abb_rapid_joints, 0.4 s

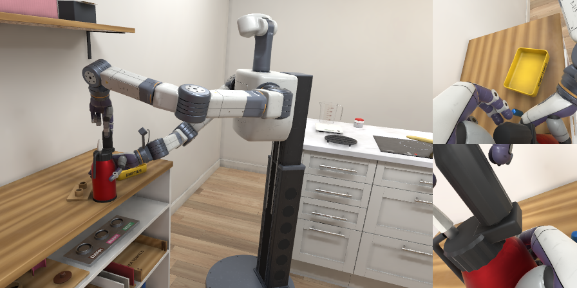R joints 47 0 -67 76 -20 -57 144, 670 155 89, 57 72 -41, 78 -62 0, 71, tips 15 7 125, 21 92 126, 4 93 125, -13 94 122, -28 92 108. L joints 92 22 -77 56 104 -88 -55, 651 114 231, 0 21 -98, 0 98 21, 42, tips 15 -18 125, 24 -75 126, 6 -76 125, -10 -40 66, -22 -39 59. Torso joints 724. Base. Camera 567 1256 546, -25 -92 -29, -97 25 6
T_ROB_R: MoveAbsJ [46.7,0.0,-67.4,76.0,-20.1,-57.1,144.1], vmax, fine, tool0;
T_ROB_R: g_MoveTo 70.6;
T_ROB_R: Set_thumb [14.7,6.9,124.5];
T_ROB_R: Set_index [20.9,92.4,126.1];
T_ROB_R: Set_middle [3.6,92.6,125.3];
T_ROB_R: Set_ring [-12.5,93.6,121.6];
T_ROB_R: Set_little [-28.0,91.8,108.2];
T_ROB_L: MoveAbsJ [91.9,21.6,-77.2,55.6,104.3,-87.7,-54.7], vmax, fine, tool0;
T_ROB_L: g_MoveTo 42.4;
T_ROB_L: Set_thumb [15.1,-18.0,124.6];
T_ROB_L: Set_index [24.0,-75.2,125.5];
T_ROB_L: Set_middle [6.2,-75.7,125.4];
T_ROB_L: Set_ring [-9.8,-40.3,66.0];
T_ROB_L: Set_little [-21.7,-38.6,59.1];
Set_torso [723.9];
Set_base [0.0,0.0,0.0];

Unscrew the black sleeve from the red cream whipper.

T_ROB_R: MoveAbsJ [46.8,-0.1,-67.4,76.1,-20.0,-57.4,143.9], vmax, fine, tool0;
T_ROB_R: g_MoveTo 55.3;
T_ROB_R: Set_thumb [16.5,50.0,115.5];
T_ROB_R: Set_index [21.4,76.3,127.2];
T_ROB_R: Set_middle [3.8,75.5,124.1];
T_ROB_R: Set_ring [-12.7,83.9,122.4];
T_ROB_L: MoveAbsJ [93.5,11.8,-77.8,37.9,107.4,-104.2,-95.7], vmax, fine, tool0;
T_ROB_L: g_MoveTo 29.8;
T_ROB_L: Set_thumb [15.2,-23.1,123.6];
T_ROB_L: Set_index [23.0,-72.2,124.5];
T_ROB_L: Set_middle [6.2,-72.7,124.4];
T_ROB_L: Set_ring [-9.8,-39.5,66.0];
T_ROB_L: Set_little [-21.4,-38.4,58.6];
Set_base [0.2,0.0,0.0];
